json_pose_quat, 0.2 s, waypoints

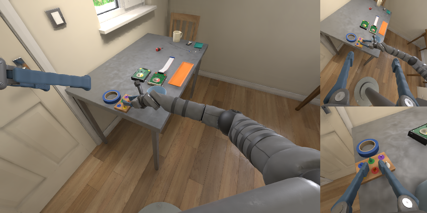R 705 38 43, 65 55 -52, 62 -78 -4, 31. L 405 149 421, 58 -47 -66, -45 -87 22, 124. Camera 97 -18 625, 65 -16 -74, -23 -97 0
{"right": {"position": [0.705, 0.038, 0.043], "rotation": [0.179, -0.828, -0.278, -0.454], "gripper": 0.031}, "left": {"position": [0.405, 0.149, 0.421], "rotation": [0.193, 0.896, -0.173, 0.361], "gripper": 0.124}}

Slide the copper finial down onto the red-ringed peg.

{"right": {"position": [0.686, 0.022, 0.095], "gripper": 0.063}}
